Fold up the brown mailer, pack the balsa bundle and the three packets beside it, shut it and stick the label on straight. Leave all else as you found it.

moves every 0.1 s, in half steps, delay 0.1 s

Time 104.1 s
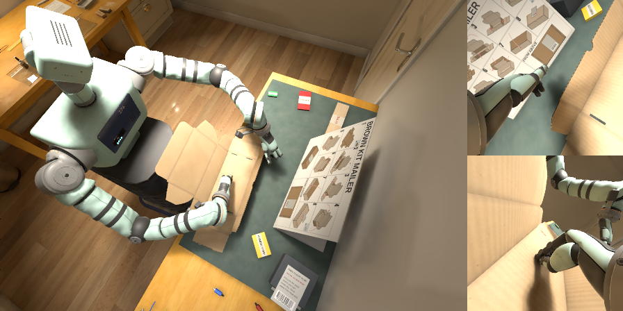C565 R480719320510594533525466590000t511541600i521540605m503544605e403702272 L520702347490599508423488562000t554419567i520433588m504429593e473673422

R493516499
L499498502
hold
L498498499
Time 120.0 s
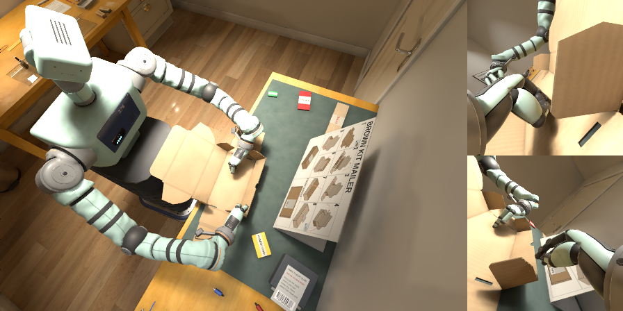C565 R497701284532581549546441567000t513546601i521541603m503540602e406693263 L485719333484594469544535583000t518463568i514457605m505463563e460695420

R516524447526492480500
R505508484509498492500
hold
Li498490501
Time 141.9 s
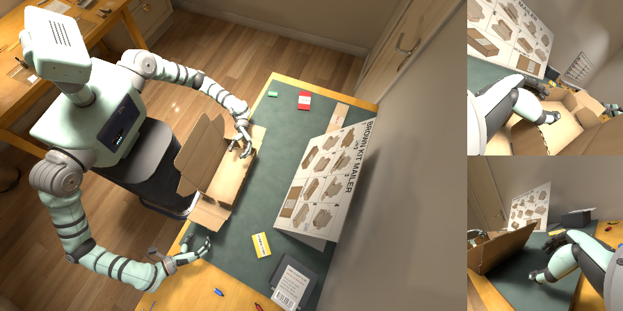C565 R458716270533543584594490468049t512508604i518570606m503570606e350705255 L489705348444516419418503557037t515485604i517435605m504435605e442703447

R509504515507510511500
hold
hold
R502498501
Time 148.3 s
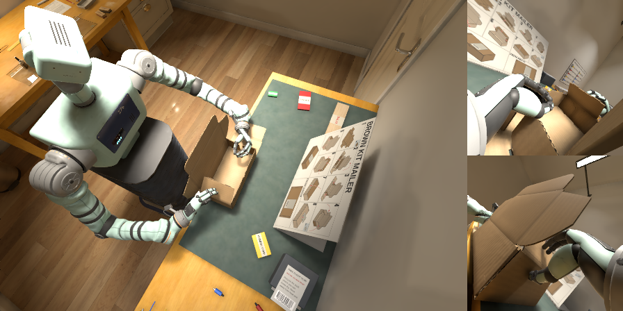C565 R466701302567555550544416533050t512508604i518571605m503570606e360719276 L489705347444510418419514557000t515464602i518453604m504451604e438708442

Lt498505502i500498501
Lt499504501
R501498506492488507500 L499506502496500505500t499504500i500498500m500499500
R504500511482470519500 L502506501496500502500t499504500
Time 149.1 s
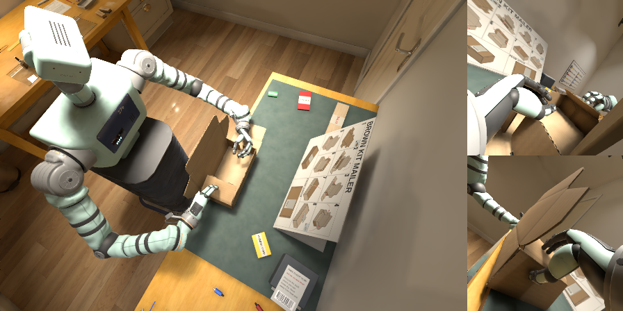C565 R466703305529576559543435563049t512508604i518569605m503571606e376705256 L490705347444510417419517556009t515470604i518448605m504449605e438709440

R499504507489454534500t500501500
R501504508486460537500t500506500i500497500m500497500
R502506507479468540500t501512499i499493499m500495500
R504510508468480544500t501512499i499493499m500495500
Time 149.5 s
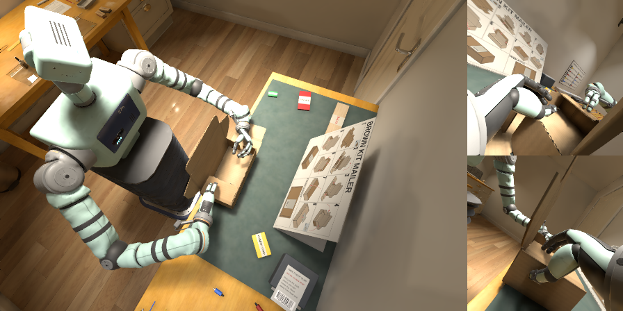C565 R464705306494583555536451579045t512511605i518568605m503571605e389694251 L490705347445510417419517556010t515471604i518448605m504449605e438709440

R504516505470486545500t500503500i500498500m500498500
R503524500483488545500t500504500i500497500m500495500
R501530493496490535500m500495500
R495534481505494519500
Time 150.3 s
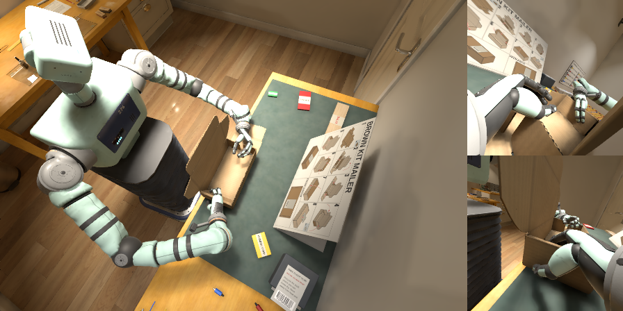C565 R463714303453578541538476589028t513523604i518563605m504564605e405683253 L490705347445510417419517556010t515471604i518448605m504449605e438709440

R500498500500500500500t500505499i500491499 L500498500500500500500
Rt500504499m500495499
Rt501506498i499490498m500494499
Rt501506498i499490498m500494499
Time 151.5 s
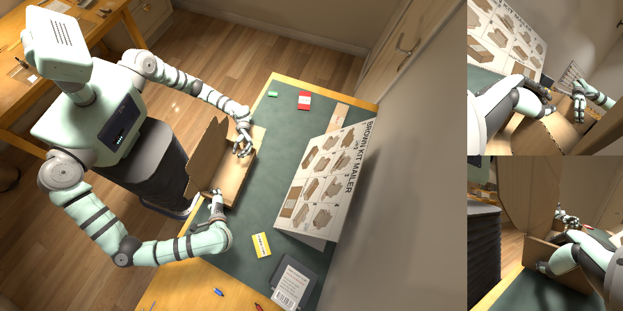C565 R463714303454578542538475589017t513529602i519559605m504560605e405683253 L490705347444509418420517557009t514470604i518448605m504449605e438709440

R495504496495500496500t501512495i499484495m500491497 L497508498499498502500
R497504498485502491500t501514495i499483495 L495508496501498496500
R497506498477504484500t501515494 L495506494501500493500
R495508496474506482500i498482494m500490497
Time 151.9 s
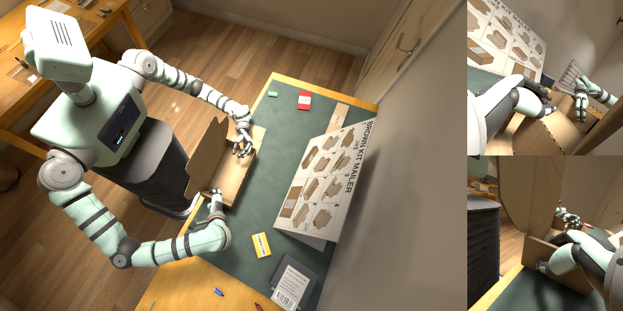C565 R463714303460585534538481590016t514530602i519558605m504560605e404683251 L490705346444513418420520557009t515470604i518448605m504449605e438709440

R495510496474504485500t501517493
R496510495485502491500i498481494
Rt502519491
Rt503520491i498481494m500489497
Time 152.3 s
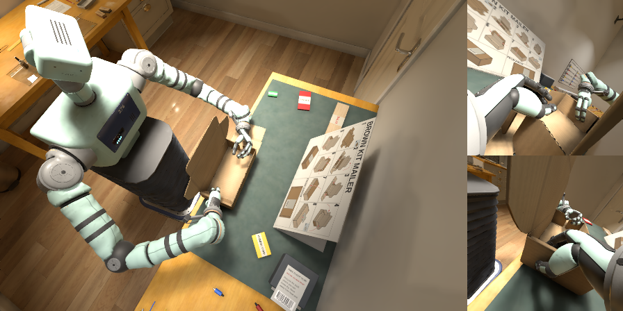C565 R463714303467591526539488591016t513530602i519558605m504560605e402682249 L490705346444513418421520557009t516470604i518448605m504449605e439709440

Rt503521490i498480493
hold
Rt503523489i499478492m500488496
hold
Rt503524488i498477492m500487496
Rt503525487i498477491
Rt503526486i498476491
hold
R498508493t504527485i499475490m500486495
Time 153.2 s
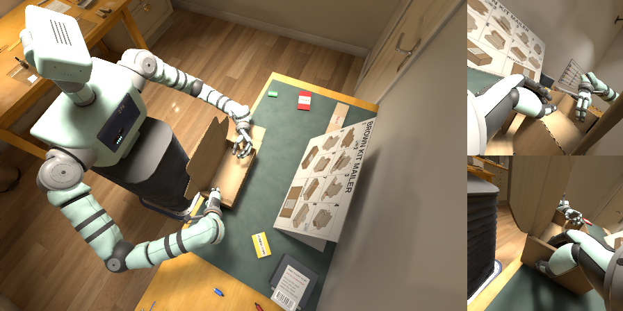C565 R463714303467591526539488591016t513530602i515558605m504560605e402682249 L490705346444513418421520557009t516470604i518448605m504449605e439709440

R498504493t504528484i503474490
R499502492500500500500
R499500492t505529483i504473489m500485495
R499500492498502499500
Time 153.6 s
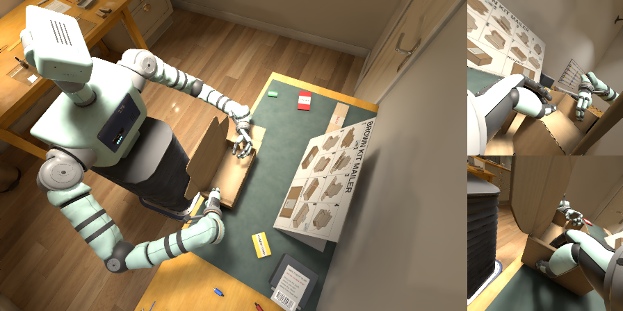C565 R463713303466590526538487592015t512531602i512558604m503559605e402682249 L490705346444513418420520557009t516470604i518448605m504449605e439709440

hold
hold
Rt504530482i498477490m501489496
R499496502 L496504502
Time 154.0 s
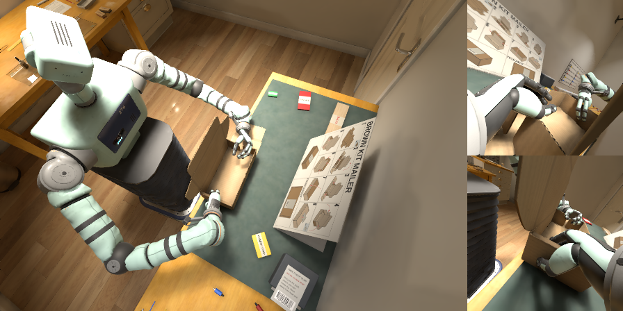C565 R463714302467591526539488591003t514535600i519551603m503551603e401682249 L490705346444513418420520557010t515471604i518448605m504449605e438709440

Rt504528483i498477489
Rt503522488i499481492m500492497
Rt502519491i500483493m500493498
R499500502502500501500t501515493i498485494m500495498
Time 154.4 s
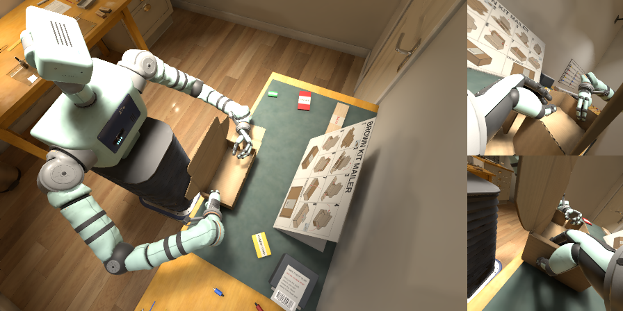C565 R463714302467591526539488591003t515535601i521550604m504551604e401682249 L490705346444513418421520557010t515471604i518448605m504449605e438709440

R499504502508498503500t500512495i496487495m500496499
R500508500512498507500t500512495i497489496m500497499
R501512498514498508500t500507498i499493498m500499500
R501516498511498509500i499492497
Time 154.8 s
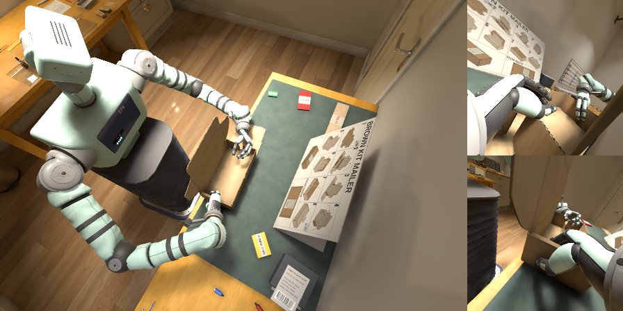C565 R463715302463587533538482591004t516534602i518551605m503551604e402683251 L490705346444513418421520557009t515470604i518448605m504449605e438709440

R500518500509498507500m500498499
R500516500508498509500t499509497i499491497m500496499
R500518500505498509500t499508498i499492498m500497499
R500522500502498507500t498507498i500492498m500498500
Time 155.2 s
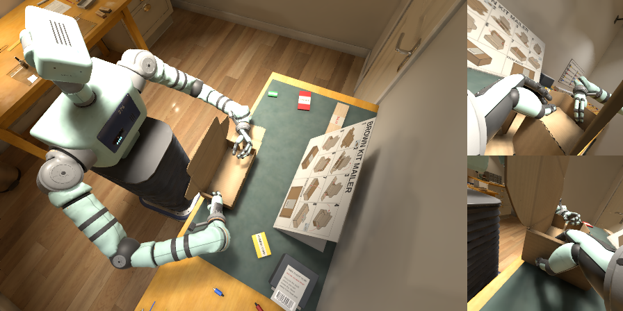C565 R463716302458583538538478590004t516533603i517550605m503550604e404684253 L489705346444513418421520558009t515470604i518448605m504449605e438709440

L498506499499498502500
hold
hold
Rt498506498 L500504500
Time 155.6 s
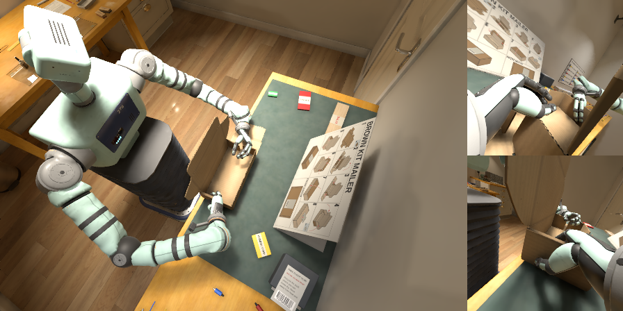C565 R464716302459583537537478590005t516533603i518550605m503550604e405684253 L489705346444514418421520557008t515469604i518448605m504449605e439709439

hold
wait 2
Rt498510496i499490497m500497499 L500494500
Rt500522489i499482492m500493497 L502482501502498501500t498503500m500499500
Rt502532479i498475486m501489494 L509470512507498498500t499505500i500497500m500496501
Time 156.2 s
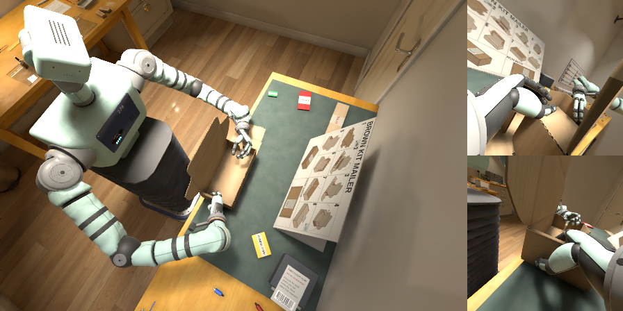C565 R464716302459584537537478590004t516533603i518550605m503550604e405684253 L489705346444514418421520557010t514471604i518448605m504449605e439709440

Rt502532479 L516466525512498497500t499511500i500491500m500490501
Rt502533478i495474486m501489494 L525478552520494500500t500514500i500487500m500487500
L533492579529490505500i500489500
R496514502501502506500 L537500590532488507500
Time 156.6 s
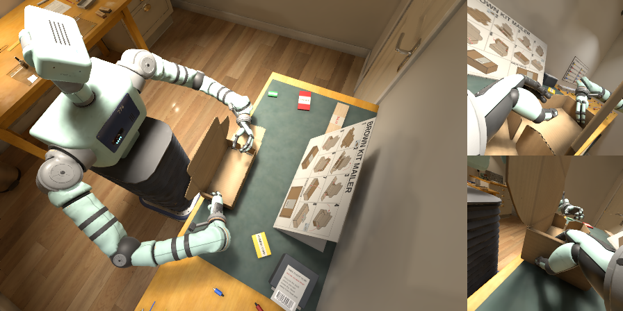C565 R464716302460584537537478590002t517534602i518549605m505548604e405684253 L493700356448525418418513556032t513483604i518439606m504438605e442698453

R494508501497504500500 L535502585529488508500t500503500
R494502501497504498500 L521500552519492505500
R494498501498502496500 L503498515
R494498501500502497500
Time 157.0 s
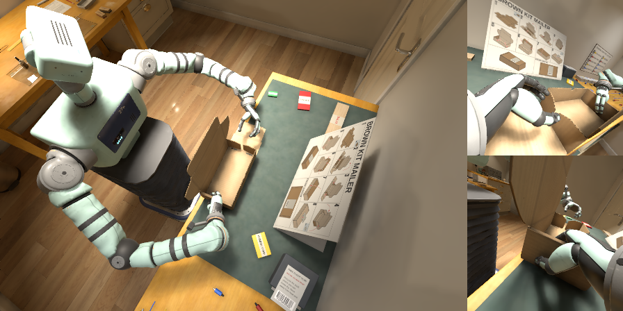C565 R464716302464586535538479590002t517534602i518549605m505549604e402684251 L500701370452537420414499551040t513487604i518434606m504435605e443690462

R496498499
R499498489
R500498477
R501498473
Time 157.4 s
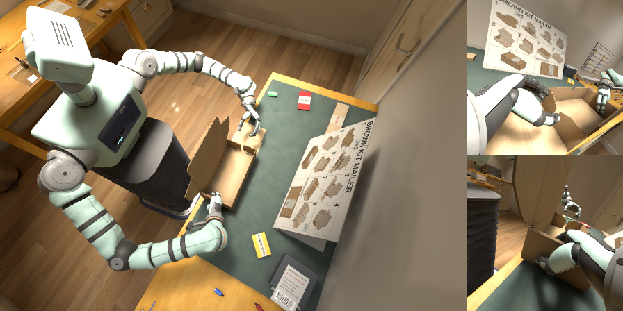C565 R464716301464586535538479590002t517534602i518550605m505549604e401684251 L499701370452537420414499551040t513487604i518434606m504435605e443690463

R502498471
R502498471
R501498473
R502498474
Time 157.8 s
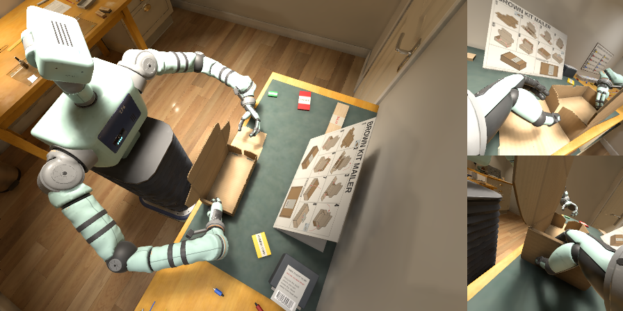C565 R465716294464586536538479590002t517534602i518550605m505549604e402682249 L499701370452537420414499551040t513487604i518434606m504435605e443690463

R502498474
R499498484
hold
hold
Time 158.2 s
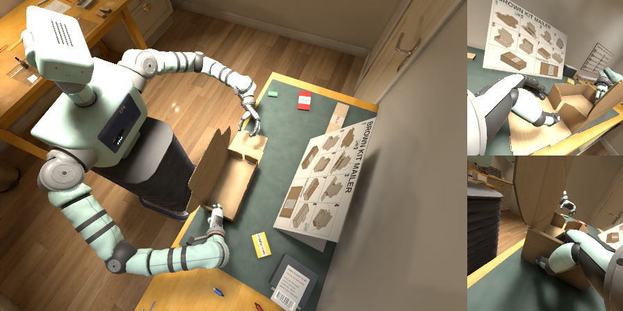C565 R465716290464586535538479590002t517534602i518550605m505549604e402681249 L499701370452537420414499551040t513487604i518434606m504435605e443690463

Rt502527485i498477489m499489495
Rt501522489i499480491m499491496
hold
Rt501523488 L498510480499500502500
R498500499t502527485i501478489m500490495 L499532446496500502500
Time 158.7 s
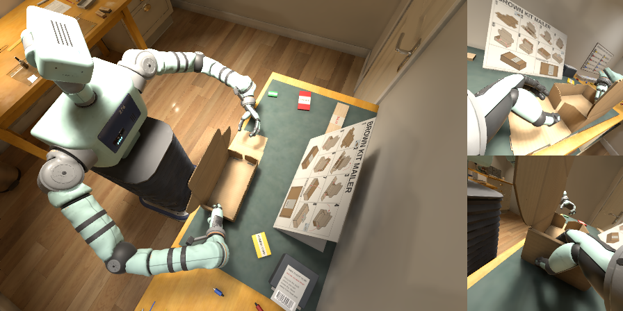C565 R465716290464586535538479590003t516534603i514549605m504549604e402681249 L499702368452536420414499551040t513487604i518434606m504435605e443691461

Rt503530482i502476488m500489494 L497544426496500502500
Rt504533478i501474485m500487493 L495544425
L490532434499500502500
L485514451
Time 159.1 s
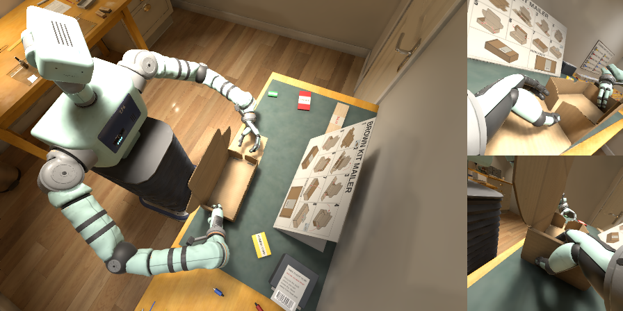C565 R465716290464586535538479590002t517534602i518549605m503549604e402681249 L499711353451533420415499552040t513487604i518434606m504435605e446698450

Rt503532479 L484502462
L483500464
L487500472
L493498487
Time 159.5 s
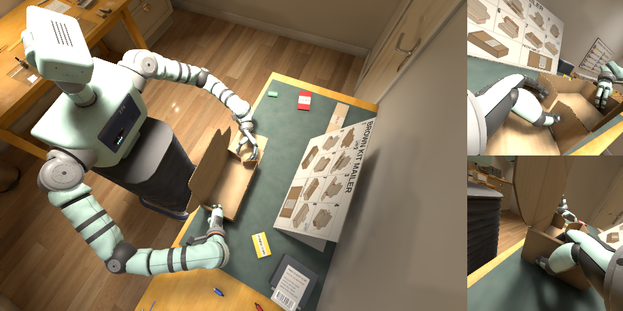C565 R465716290464586535538479590002t517534602i518549605m502549604e402681249 L496712345451533420414499552040t513487604i518435605m504435605e447699446

Rt501518491i499486494m501494497 L506494518
R497496500500500503500t499500500i500499500m500499500 L523492558
Rt500499500i500501500m500501500 L527492572497504490500
R497496500t500499500i501501500m500501500 L521494557494514472500
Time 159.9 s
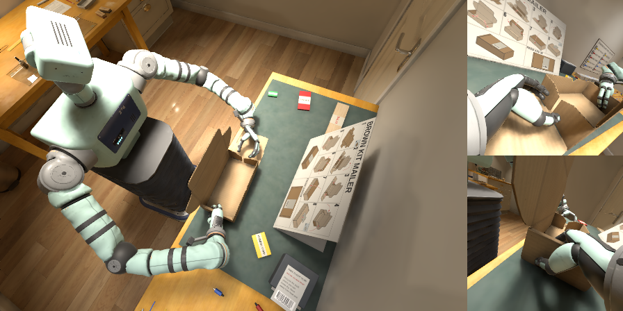C565 R465716290463586536538479590006t516532603i517551606m502550605e402681249 L500711355451534420415502553040t513487604i518435605m504435605e445698450

Rt500499499i500502499m500502499 L515494539492520458500
Rt500498500i500502500m500503500 L512494530491524453500
R502480497501502496500t499490501i500509500m500509500 L510494526491526450500
R512448494499502489500t498488502i500509500m500510501 L509494527491526450500
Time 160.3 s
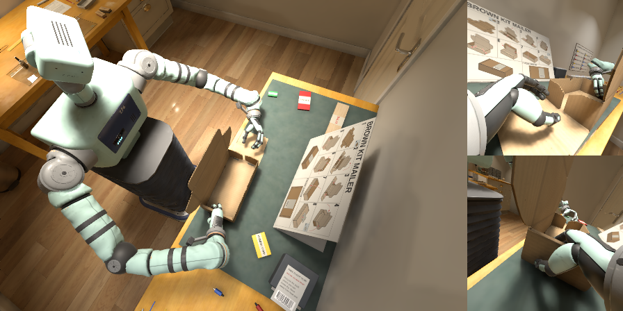C565 R466715290464586536538479590013t516529603i518555605m502554605e402681249 L503711362452547426432533565040t513487604i518434605m504435605e445701445

R517426491496504482500t497490501i500506500m501507500 L509494527490526451500
R520420490496504479500 L511496529491524450500
R526440512498502476500m501500500 L509494527491524450500
R535474553499498469500t499498500 L508494529491526450500
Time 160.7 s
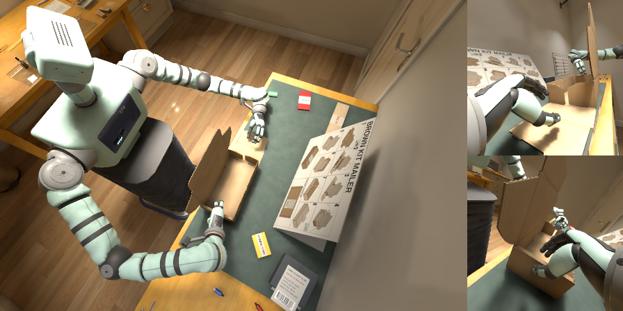C565 R471700289479592534537475590029t513519604i518561605m503561605e403675246 L506711369459559430463559572040t513487604i518434605m504435605e449700441

R541498580498494463500 L511496529491526450500
R544504587501492460500 L511496529491526450500
R537518577501492466500 L508494529491526450500e527482475
R523544551500496477500 L508494529491526450500e527480475
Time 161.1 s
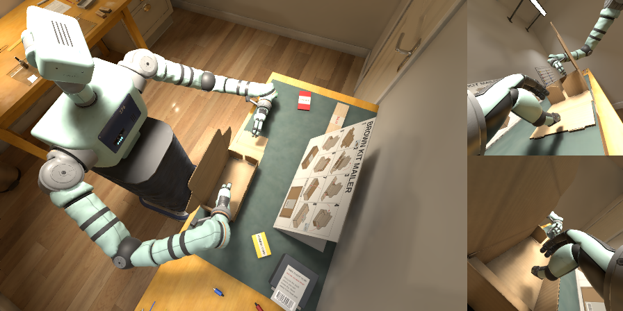C565 R482702307503594533524467591030t513518604i518561605m504560605e408683255 L509711376470567432504572570040t513487604i518434605m504435605e455696437

R510562526500498487500 L504496521494520462500
R501568508 L501496508498508483500
R496558502
R497538500
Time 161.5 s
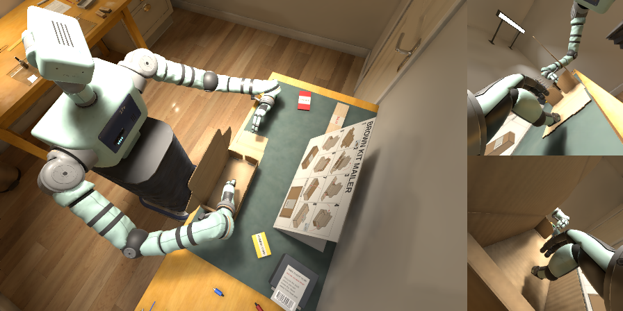C565 R483716310508594534521466592030t513518604i518561605m504560605e407690260 L510711379476570432522572566040t513487604i518434605m504435605e457694435

R497520500
R497516500
hold
Rt501495502
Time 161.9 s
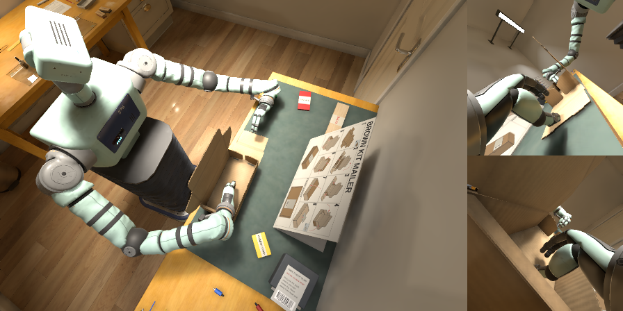C565 R483717310508594533521466592026t512522603i518561605m504560605e407690261 L510711378476570432522572566040t513487604i518434605m504435605e458694435

Rt500494502 L500498500
Rt500493503 L500502497
R498514506t500492503 L498510493500502500500
Rt500491502 L499518489
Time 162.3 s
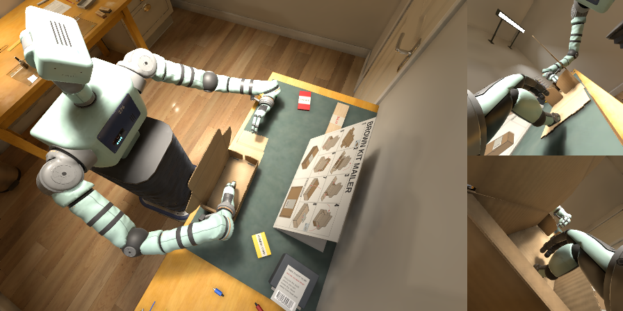C565 R483717310508594533521466592026t513522604i518561605m504560605e407690261 L510712378476570433522572566040t513487604i518434605m504435605e458694434

Rt500491502 L500520490
R499516504t500490502 L499516489
Rt500489502 L497506488
L495502486
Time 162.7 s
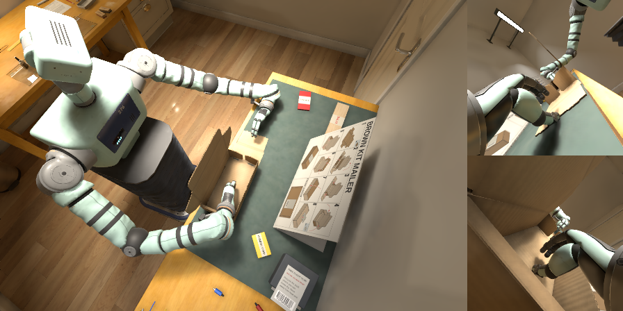C565 R483716310508594532521467592028t513520605i518561605m504560605e407690261 L509715376476570433523571566039t513486604i518434605m504435605e458695432

Rt500489501 L494502482
L494504482
L494504485
L495502486t500498501
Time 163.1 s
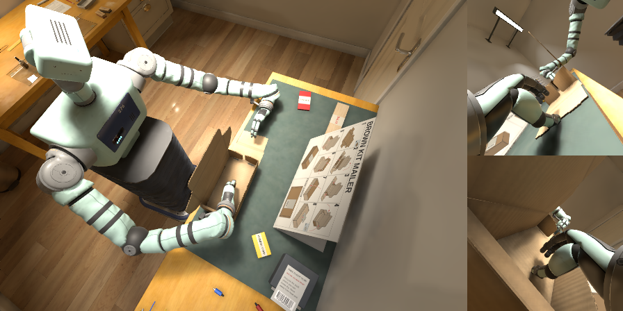C565 R483716310508594532521467592030t513518605i518561605m504560605e407690261 L509714375476571433523571567043t512490604i518434605m504435605e458695432

L495500486
Rt500490500 L497498488t501496501
L496494489t501494501
L496486489t500492500
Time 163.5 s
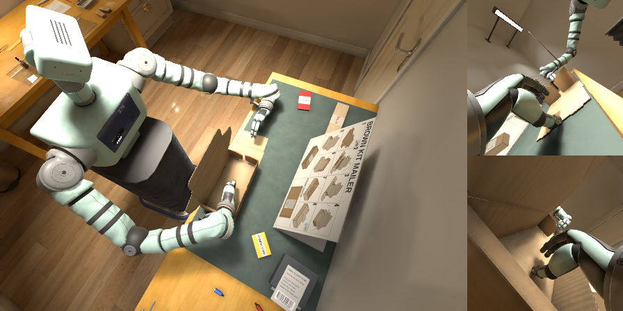C565 R483717310508594532521467592029t513519604i518561605m504560605e407690261 L509713374476571434523571567047t512494605i518434605m504435605e457695432

L496478489t501490500
Rt499489501 L494472488t501487500
L492470484t500485499
Rt499489501 L492470481t501483499
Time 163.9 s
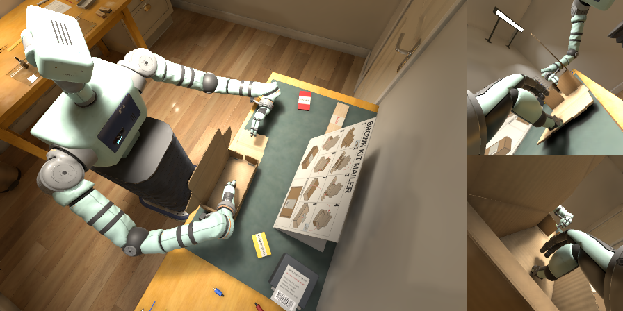C565 R484717310508594532521467592029t513518604i518561605m504560605e407690261 L508708373476571434523571567049t512496605i518434605m504435605e457695434

Rt499489502 L490474477t501481498
L490482477t501481498
Lt502480498
Lt502481497
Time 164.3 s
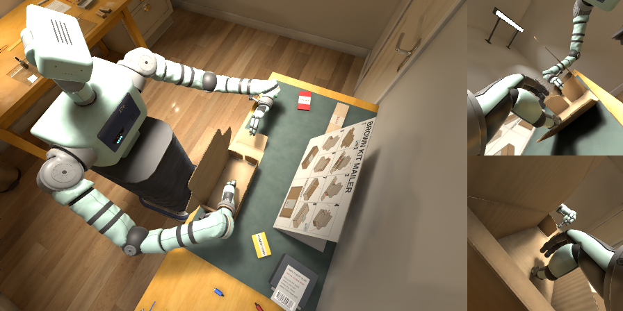C565 R483716311508594532521467592030t513518604i518561605m504560605e407690261 L508703372477571434523570567041t512488604i518434605m504435605e457695434

hold
L495506486
Lt501500501
Lt500506503
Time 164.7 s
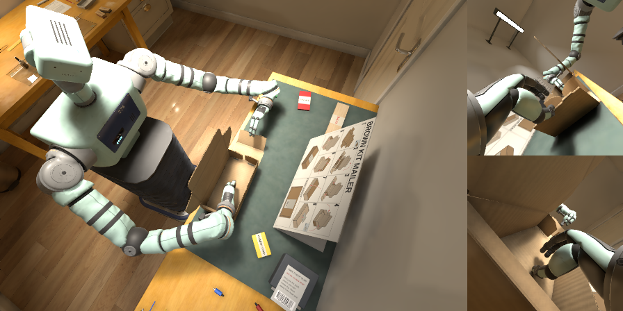C565 R483716310508594533521467592028t513520604i518561605m504560605e407690261 L507704370476570433523571566023t514470600i518434605m504435605e457695434

Rt499487501 Lt500511504
L502502507500500500500t500514504
Rt499487501 L510504526t500516504
Rt499487501 L513514533t500515502
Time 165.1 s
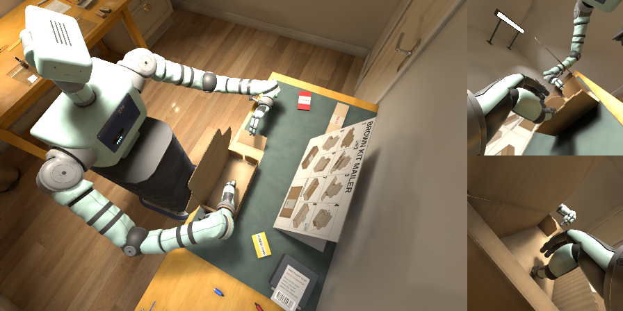C565 R483716310508594533521467592029t513519604i518561605m504560605e407690261 L508704373476570433523571566035t513482605i518434605m504435605e458694435

Rt499486501 L511528531t500505500i500502500m500502500
L505540516t499505499i500496500m500496500
L498544496t500504500i500495500m500495501
L490532474m500495500
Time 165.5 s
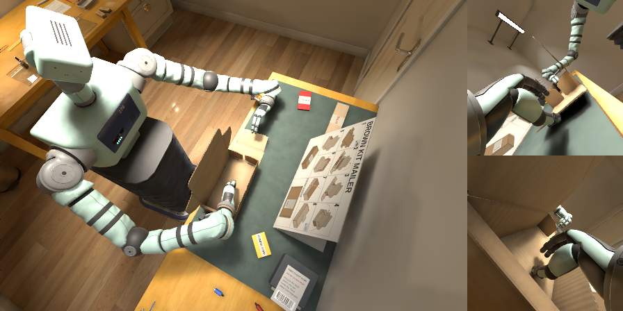C565 R483716310508594533521467592029t513519604i518561605m504560605e407690261 L510711377476570433523572566043t513489605i518433606m504433605e458694435

L483512456t500502500
L478496450i500499500
Rt499486501 L477486449t500502500
L482472455
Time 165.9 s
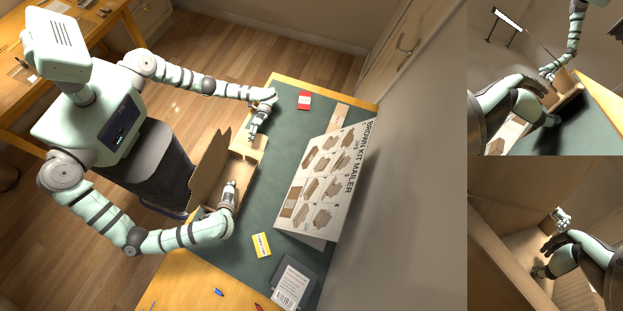C565 R483716310508594533521466592029t513519604i518561605m504560605e407690261 L505713367476570433523571566049t513492605i518430606m504430605e455698431

L487458467t500501500
Rt499485500 L490450474
L490448474
L490462480
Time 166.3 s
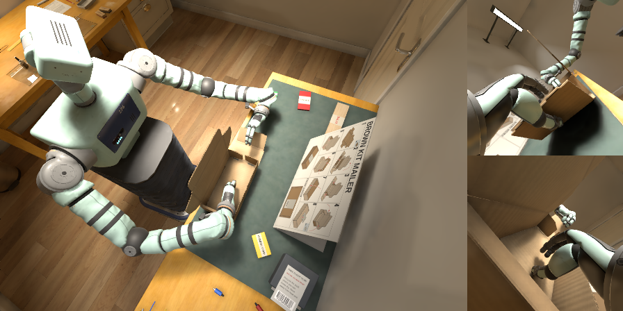C565 R483717310508594533521467592029t513518604i518561605m504560605e407690261 L503703361476570433523571567053t513495605i518430606m504430605e455698430

Rt498486501 L496482489t500497500
Lt500496500
hold
Lt500495500
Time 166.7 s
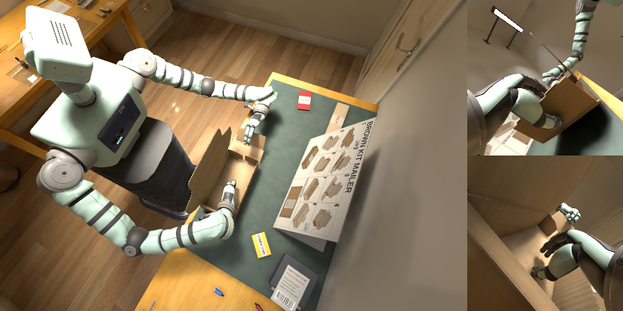C565 R483717310508594533521466592029t513518604i518561605m504560605e407690261 L502701360476570433523571566052t513494605i518430606m504430605e455698430

L496490489
L489474471
Rt499487502 L485464461t499496499
L485464458
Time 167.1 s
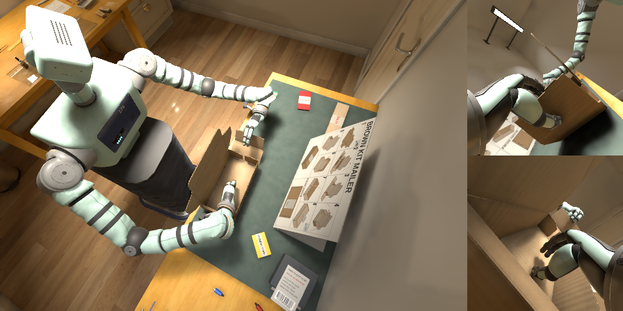C565 R483717310508594533521466592029t513518604i518561605m504560605e407690261 L500696355476570433523571566050t513492604i518430606m504430605e456698429

L483470456
L480476454t500497500
L480484451
L480492451t500498501
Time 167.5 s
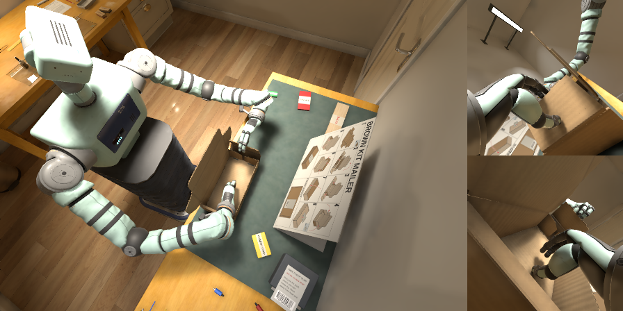C565 R483716310508594533521466592029t513519604i518561605m504560605e407690261 L496691345476570433523571566048t512490604i518430606m504430605e456698424

L478502450
L480510451t500499501
L484508465t501500500
hold
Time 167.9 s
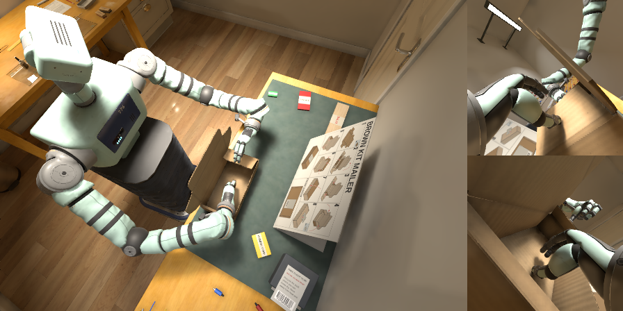C565 R483716310508594533521466592029t513519604i518561605m504560605e407690261 L492692335476570433523571566048t512490605i518430606m504430605e455700419

Rt499486501 L510494520503500500500
L529480561506500499500t501501500
Rt499485501 L539482586505498504500t501503500e514478547
L543496594507492511500e507482549
